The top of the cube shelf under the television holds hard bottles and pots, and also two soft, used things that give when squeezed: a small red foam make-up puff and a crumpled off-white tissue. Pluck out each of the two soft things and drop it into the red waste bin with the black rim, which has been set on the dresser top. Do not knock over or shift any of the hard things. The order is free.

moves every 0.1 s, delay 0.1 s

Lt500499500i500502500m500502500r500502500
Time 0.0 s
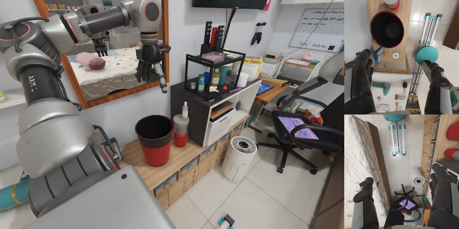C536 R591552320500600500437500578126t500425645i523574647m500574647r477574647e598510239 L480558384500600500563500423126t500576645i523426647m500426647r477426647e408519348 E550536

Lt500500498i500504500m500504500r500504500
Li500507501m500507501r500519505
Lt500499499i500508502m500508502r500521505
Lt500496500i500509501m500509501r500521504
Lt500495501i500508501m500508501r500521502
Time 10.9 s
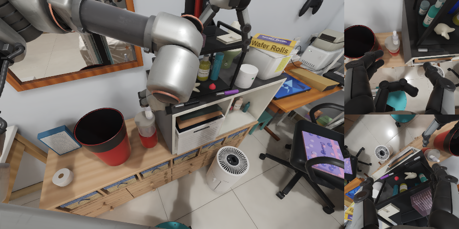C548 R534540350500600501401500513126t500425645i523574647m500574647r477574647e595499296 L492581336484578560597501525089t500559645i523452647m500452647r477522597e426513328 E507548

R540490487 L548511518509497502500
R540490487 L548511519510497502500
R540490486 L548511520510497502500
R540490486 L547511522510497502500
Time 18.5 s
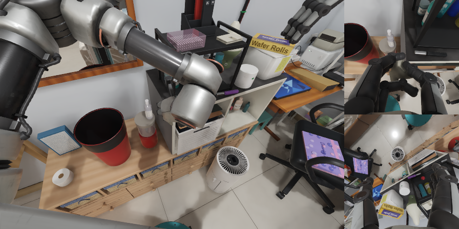C548 R584527332500600500401500513126t500425645i523574647m500574647r477574647e628499268 L493594340479571567595499531011t500510644i523499642m500481648r477522597e437515329 E507548

L446514502495499499500e441504494
L447515505495498499500
L448516508496497499500e439516488
L449518510497496499500e440521485
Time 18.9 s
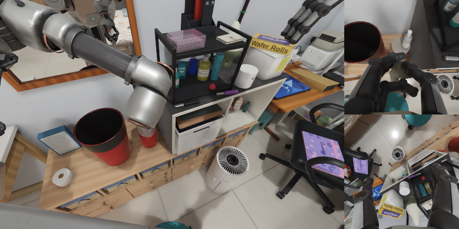C548 R584527332500600500401500513126t500425645i523574647m500574647r477574647e628499268 L470600341481576562595499530011t500510644i523499642m500481648r477522597e411517327 E507548

L449519511497496500500e444520481
L450519511497497500500e448516476
L450520510498497499500e449516471
L451522510498497499500e453518469
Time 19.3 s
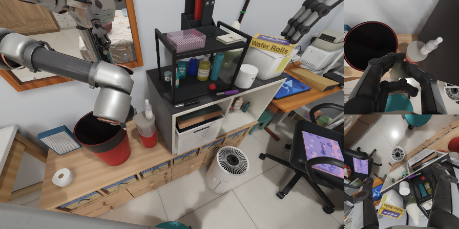C548 R584527332500600500401500513126t500425645i523574647m500574647r477574647e628499268 L447608346479579557594500535011t500510644i523499642m500481648r477522597e385526318 E507548

L452523510e458521468
L453524510499499500500e460526466
L458523509e464530466
L465519507500499500500e473526471
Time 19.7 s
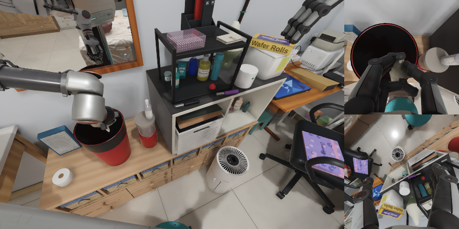C548 R584527332500600500401500513126t500425645i523574647m500574647r477574647e628499268 L426619350478581554593500538011t500510644i523499642m500481648r477522597e365535304 E507548

L474514506
L482511504
L491506502
hold
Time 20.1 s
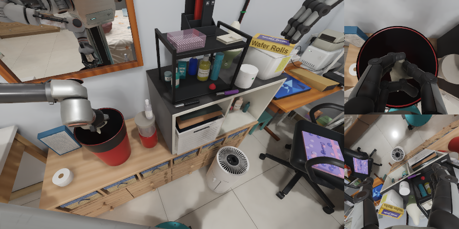C548 R584527332500600500401500513126t500425645i523574647m500574647r477574647e628499268 L414626353477581554592500538011t500510644i523499642m500481648r477522597e356543295 E507548

hold
hold
hold
L500500500t500509501i500488505m500498498
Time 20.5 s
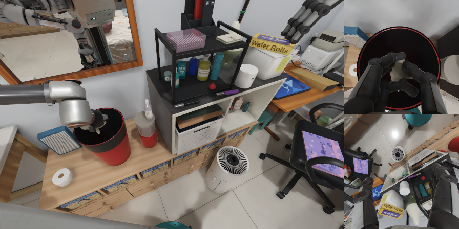C548 R584527332500600500401500513126t500425645i523574647m500574647r477574647e627499268 L413626353477581554592500538011t500510644i523499642m500481648r477522597e356544294 E507548

Lt500521501i500486504m500490499
Lt500521501i500486503m500490499
Lt500521500i500487502m500489499
Li500487501m500490499
